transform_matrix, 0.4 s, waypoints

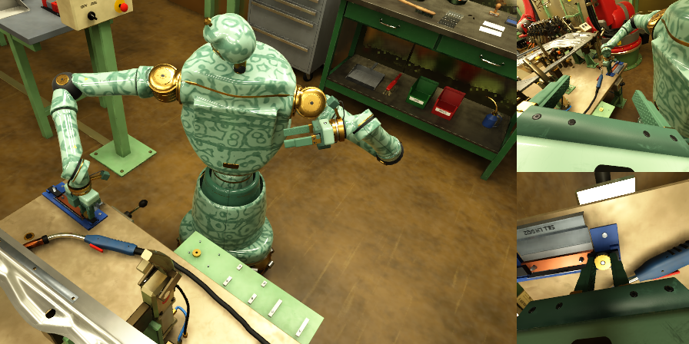R 404 -458 723, 1 -2 -100, 48 88 -1, 25. L 363 166 1129, 10 -95 -29, -91 3 -41, 110. Base. Camera 1219 66 1824, -71 3 -70, -7 99 11
right matrix: -0.876 0.482 0.006 0.404 0.481 0.876 -0.016 -0.458 -0.013 -0.011 -1.000 0.723; gripper: 0.025
left matrix: -0.397 -0.913 0.098 0.363 -0.305 0.030 -0.952 0.166 0.866 -0.407 -0.291 1.129; gripper: 0.110
base: 0.000 0.000 0.000

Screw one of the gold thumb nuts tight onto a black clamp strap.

right matrix: -0.394 0.919 0.005 0.404 0.919 0.394 -0.018 -0.459 -0.019 -0.002 -1.000 0.724; gripper: 0.000
left matrix: -0.397 -0.912 0.104 0.363 -0.309 0.027 -0.951 0.166 0.864 -0.409 -0.293 1.129
